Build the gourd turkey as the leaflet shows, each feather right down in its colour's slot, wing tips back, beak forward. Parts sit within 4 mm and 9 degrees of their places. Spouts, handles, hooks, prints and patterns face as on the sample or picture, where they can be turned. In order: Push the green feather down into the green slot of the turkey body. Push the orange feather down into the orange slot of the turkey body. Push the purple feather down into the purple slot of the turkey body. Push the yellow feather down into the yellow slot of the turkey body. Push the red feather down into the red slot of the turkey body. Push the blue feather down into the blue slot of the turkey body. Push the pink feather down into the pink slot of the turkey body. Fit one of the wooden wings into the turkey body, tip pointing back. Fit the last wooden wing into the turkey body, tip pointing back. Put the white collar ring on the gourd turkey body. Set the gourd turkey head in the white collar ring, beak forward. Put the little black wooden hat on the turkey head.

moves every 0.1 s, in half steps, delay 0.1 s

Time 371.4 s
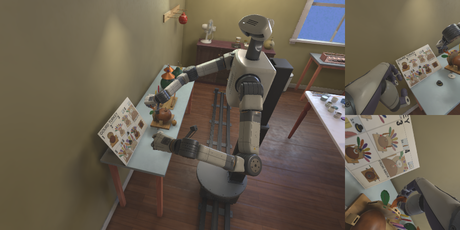C539 R467701527507582557402495520000t515539624i524553625m507554625r490542556l478542551e537650561 L492669405484588544586534462012t517473606i518434608m507456574r490459566l479461560e591672380

R504516513
R503512510
Rt502514495i498491496m499494497
hold
hold
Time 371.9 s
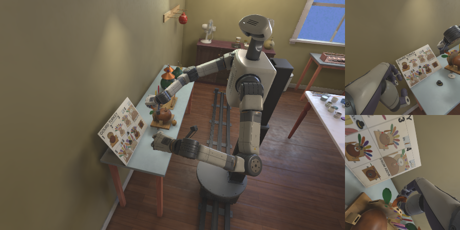C539 R468703528507582557402495519000t515539624i524553625m506554625r490542556l478542551e538652562 L492669405484588544586534462012t517473606i518434608m507456574r490459566l479461560e591672380

R499504504t501511496i498494497m500495498
R501502502t500504499i499498499m500498499
Rt500499500i500501500m500501500
R500502500t500497500i500503500m500503500
Rt500495500i500505500m500505500
R499498498t500490500i500512500m500511500r500500503l500499501
R498484488t500492500i500510500m500509500r500499504l501497503
